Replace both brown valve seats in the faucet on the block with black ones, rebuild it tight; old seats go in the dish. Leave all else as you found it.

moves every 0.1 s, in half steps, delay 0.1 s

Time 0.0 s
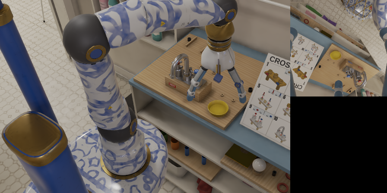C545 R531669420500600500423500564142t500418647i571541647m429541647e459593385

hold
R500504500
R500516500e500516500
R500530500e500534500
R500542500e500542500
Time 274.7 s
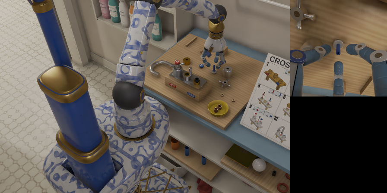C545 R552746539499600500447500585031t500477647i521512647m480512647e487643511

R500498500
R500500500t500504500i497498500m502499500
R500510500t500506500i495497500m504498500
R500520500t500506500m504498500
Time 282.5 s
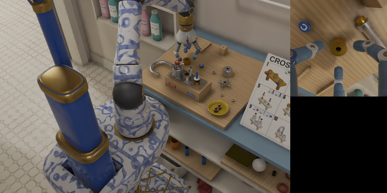C545 R523748561500600499412500548058t500463647i532518647m468518647e472642515

R501522499
R500526500t500505500i495497500m505497500
R500522500t500505500i495497500m505497500
R500516500t500505500i495497500m505497500
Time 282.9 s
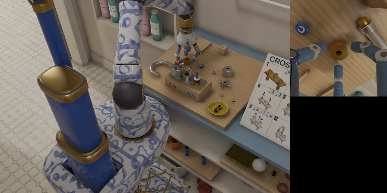C545 R523752561500600499412500548047t500468647i527515647m473516647e473644517

R500510500t500505500i495497500m505497500
Rt500505500i495497500m505497500
Rt500505500i495497500m505497500
Rt500505500i494497500m505497500
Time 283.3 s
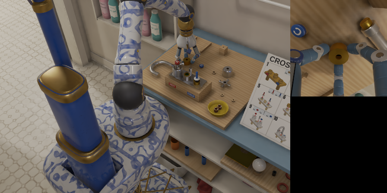C545 R523754561500600500412500548034t500475647i522512647m478512647e473644517

Rt500501500i497499499m502499499
Rt500508497i489494495m511494495
R501496499t500515493i480489489m520489489
R500480497t500520490i475486484m526486484
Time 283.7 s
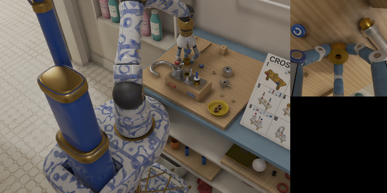C545 R523754561500600500412500548030t500477647i520511647m480511647e473644517

R501460493
R502446474500502500500m524486486
R503436453501504501500
R507430432500506500500
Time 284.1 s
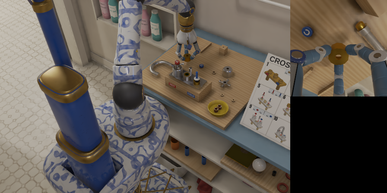C545 R523743555500600500413500549029t500478646i519511646m481511646e472637509

R508430416500506500500e484450430
R509434404500506500500
R509440398499506501500
R511446394497506500500
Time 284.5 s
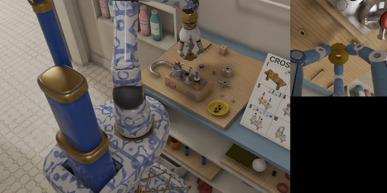C545 R525729535500600502415499553029t500478646i519511646m481511646e470625491

R511454394497506500500
R509466401497506500500
R510480412
R507492435497504500500
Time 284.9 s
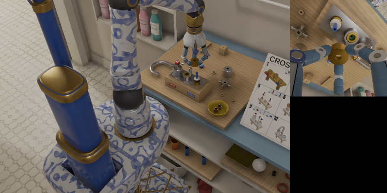C545 R527721514500600501417500557029t500478646i519511646m481511646e470619471

R503502459
R502504480
R501500493499500501500
hold
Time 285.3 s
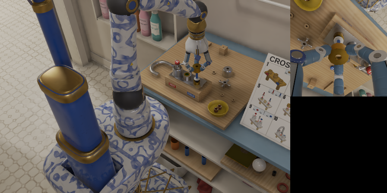C545 R528722508500600501418500558029t500478646i519511646m481511646e470619467

hold
R500510500497500500500
R500522500496500499500
R499528501496500499500
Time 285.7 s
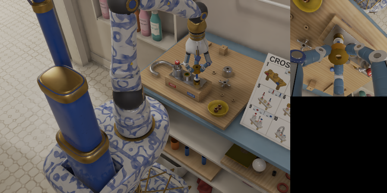C545 R528724508500600499418501558029t500478646i519511646m481511646e470619470

R500530500
R500526500
R500518500
Ri476487486m523485486
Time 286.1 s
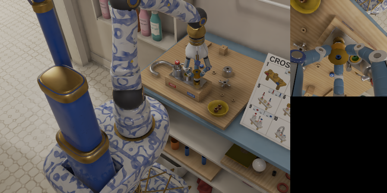C545 R528730508500600498418502557029t500478646i519511646m481511646e471620475

R500502500
hold
hold
R500512500
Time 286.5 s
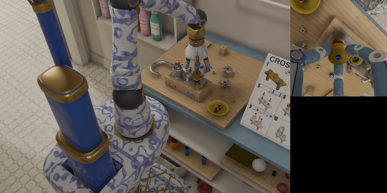C545 R528730508500600498418502557029t500477646i519511646m480511646e471620475

R500526500
R500528500
R500522500
R501512499
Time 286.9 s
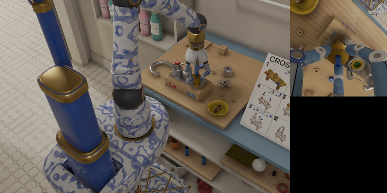C545 R528736508500600498418501557029t500477646i519511646m480511646e472622480

hold
hold
R500500500503520500500
R500500500503544500500e494502506
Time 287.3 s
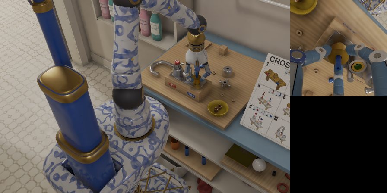C545 R528736508500600499422501563029t500478646i519511646m481511646e472622480

R500500500503570500500
R500500500501594499500
R501500499501604499500e486504523
R501500499500606500500
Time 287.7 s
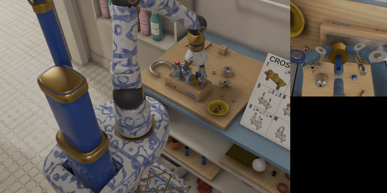C545 R528736508500600499476501597029t500478646i519511646m481512646e469622483

R500500500500606500500
R500500500501604499500
R501500499501604499500e478514534
R501500499500606500500
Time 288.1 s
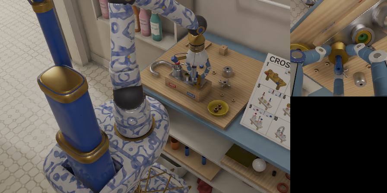C545 R528736508500600500554500584029t500478646i519511646m481512646e465624490

R500500500500606500500
R500500500500604500500e473524549
R500500500499606499500
R501500499499606499500
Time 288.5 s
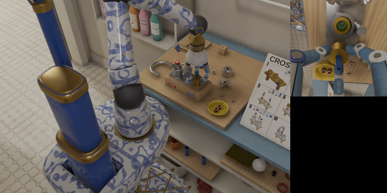C545 R528736508499600499598501518029t500478646i519511646m481512646e460630500

R501500499501606499500e473538554
R500500500499604499500
R499500499499604499500
R500500500500606500500
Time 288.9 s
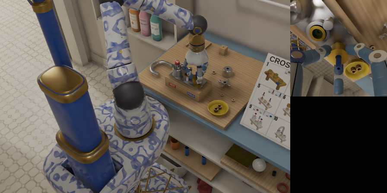C545 R528736508500600500581500441029t500478646i519511646m481511646e454639512

R500500500500606500500
R500500500500604500500e485552550
R500500500500606500500
R500500500499606499500
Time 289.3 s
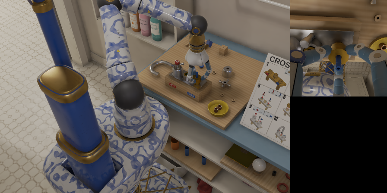C545 R528736508499600500513500401029t500478646i519511646m481512646e451649522

R500500500499606499500
R500500500500604500500e498552534
R500500500501606501500
R500500500500598500500
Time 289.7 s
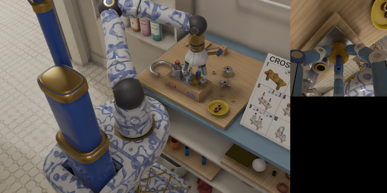C545 R528736508500600500437500423029t500478646i519511646m481512646e450660529

R500500500500560500500
hold
hold
R500500500499500501500
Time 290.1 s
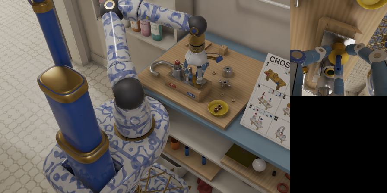C545 R528736508500600500419500442029t500478646i519511646m481512646e450663531

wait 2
Rt500514494i481490490m517488490
Rt500505498i493496497m506496497
Rt500499500i501500500m499500500
Rt500499500i501501500m499501500
Rt500498500i501501500m499501500
Rt500498500i501501500m499501500
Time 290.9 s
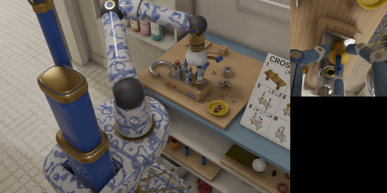C545 R528736508499600499418499442034t500475646i522512647m478513647e450663531

Rt500496500i503502500m497501500
Rt500498500
Ri503502500m498501500
Rt500499500
R500498500501492499500m499501500
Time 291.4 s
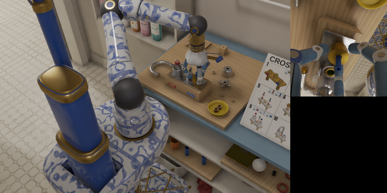C545 R528736508499600499418499442040t500472646i525514647m476514647e450664531

R500494500500454500500e498482490
R500490500500412500500
R500492500501394501500
R500496500500392500500e502450466
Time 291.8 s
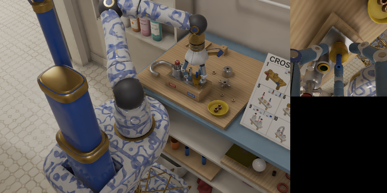C545 R528735508499600500462500408042t500471646i525515647m475515647e450655526

R500498500500390500500
R500500500500390500500
R501500499500390500500e509452459
R500498500500392500500
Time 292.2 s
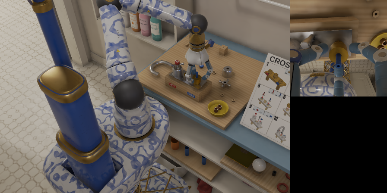C545 R528735508499600500543500410042t500471646i525515647m475515647e452644518

R499498501500390500500
R500500500500392500500
R500500500499392499500e519458449
R500498500500392500500
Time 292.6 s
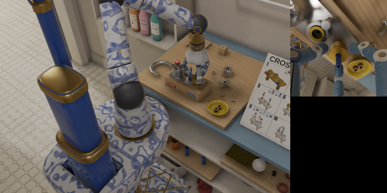C545 R528735508500600500596500472042t500471646i525515647m475515647e456634506

R499498499499390501500
R501500499500390500500e526470447
R500500500500392500500
R500500500500392500500
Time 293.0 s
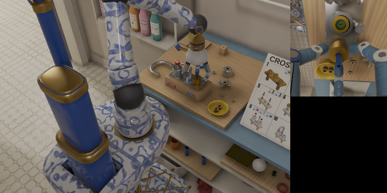C545 R528735508500600499584500554042t500471646i525515647m475515647e462627494

R500498500500392500500e526480456
R500498500500390500500
R499500501500390500500
R500500500499392501500
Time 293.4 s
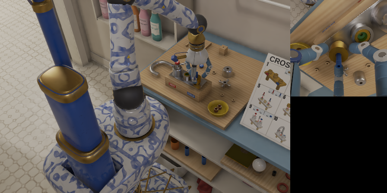C545 R528735508500600500516500599042t500471646i525515647m475515647e468623484

R500498500499392501500e512496481
R500500500500390500500
R500504500500392500500
R501506499500398500500
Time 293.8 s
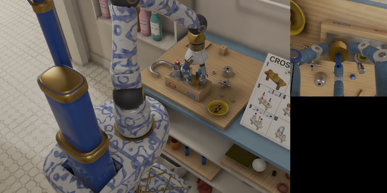C545 R528735508500600500437500578042t500471646i525515647m475515647e471622480

R500504500500438500500
R500500500500480500500
hold
R500500500500500500500
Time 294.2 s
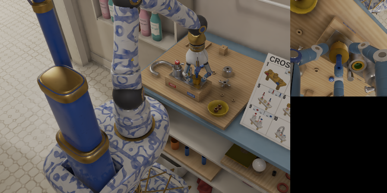C545 R528736508500600500418500557042t500471646i525515647m475515647e472622479

hold
Rt500502501i497498500m503498500
Rt500504501i495497500m504497500
Rt500505500i495497500m504497500
Rt500506500i495497500m505497500
Rt500506500i499499500m505497500
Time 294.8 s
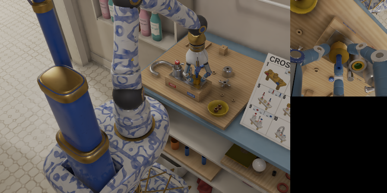C545 R528736508500600500418500557034t500476647i522512647m478512647e472622479

Rt500504498i494497497m505497497
Rt500511494i484491492m514492492
Rt500514493i480489490m518489490
R500498500500508500500i482490491m517490491
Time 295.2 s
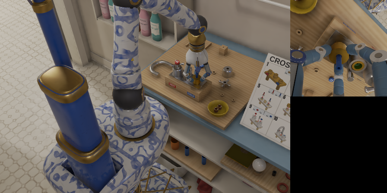C545 R528736508500600500418500557030t500478646i520511646m480512646e472622479

R500498500500546500500e492500509
R500498500501588499500
R500498500501606499500t500514494i481490490m518489491
R500498500501610501500t500516493i479489489m520488489e486506523
